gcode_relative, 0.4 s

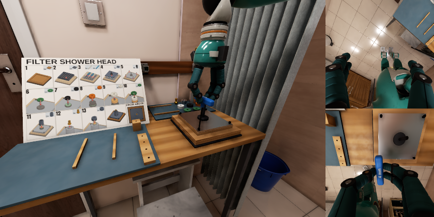R 274 -405 152, 1 1 -100, -48 -88 -1, 10, tips 0 -14 145, 12 13 146, -12 14 146. L 342 184 389, 0 0 -100, 0 -100 0, 126, tips 0 75 145, 12 -74 147, -12 -74 147. Base. Head -52 22. Camera 165 -73 252, 58 -73 -37, -78 -62 0

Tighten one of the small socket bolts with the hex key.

T1 G91 G1 X-1.0 Y-0.3 Z4.5 A0.0 B0.2 C7.8 S0.0
